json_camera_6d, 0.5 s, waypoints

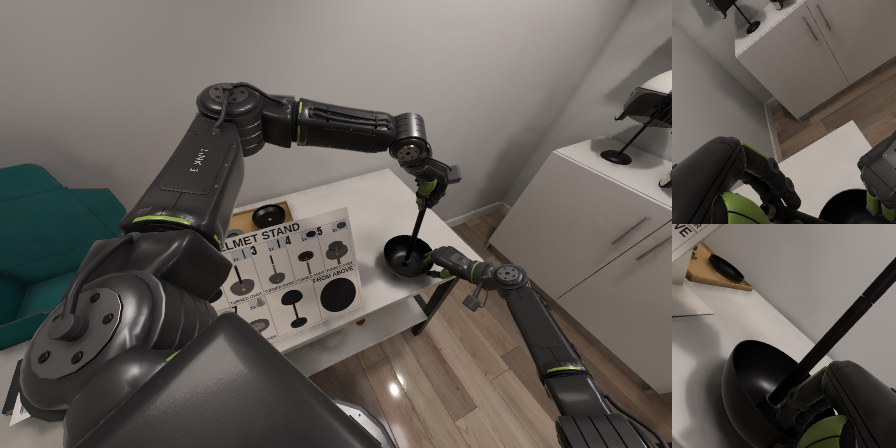R 275 140 725, -22 43 87, -57 -79 24, 0, tips 15 38 124, 23 51 124, 7 52 126, -10 43 56, -22 41 51. L 224 -50 604, -1 69 73, -86 36 -35, 8, tips 17 -35 123, 23 -57 124, 6 -58 124, -10 -43 56, -22 -42 51. Base. Head 37 46. Camera 673, 0 -69 -73
{"right": {"position": [0.275, 0.140, 0.725], "rotation": [-0.793, 0.440, -0.421, -0.566, -0.788, 0.243], "gripper": 0.000, "thumb": [0.015, 0.038, 0.124], "index": [0.023, 0.051, 0.124], "middle": [0.007, 0.052, 0.126], "ring": [-0.010, 0.043, 0.056], "little": [-0.022, 0.041, 0.051]}, "left": {"position": [0.224, -0.050, 0.604], "rotation": [0.505, 0.629, -0.591, -0.863, 0.362, -0.352], "gripper": 0.008, "thumb": [0.017, -0.035, 0.123], "index": [0.023, -0.057, 0.124], "middle": [0.006, -0.058, 0.124], "ring": [-0.010, -0.043, 0.056], "little": [-0.022, -0.042, 0.051]}, "base": [0.000, 0.000, 0.000], "head": [0.644, 0.810]}

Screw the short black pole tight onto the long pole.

{"right": {"position": [0.275, 0.139, 0.725], "rotation": [-0.793, 0.439, -0.422, -0.565, -0.789, 0.242], "gripper": 0.000, "thumb": [0.016, 0.049, 0.120], "index": [0.022, 0.045, 0.122], "middle": [0.006, 0.047, 0.123], "ring": [-0.011, 0.042, 0.056], "little": [-0.021, 0.041, 0.051]}, "left": {"position": [0.224, -0.053, 0.605], "rotation": [-0.238, 0.704, -0.670, -0.971, -0.172, 0.164], "gripper": 0.000, "thumb": [0.015, -0.045, 0.120], "index": [0.023, -0.054, 0.123], "middle": [0.006, -0.053, 0.122], "ring": [-0.010, -0.043, 0.056], "little": [-0.021, -0.041, 0.051]}, "base": [0.000, 0.000, 0.000], "head": [0.644, 0.810]}
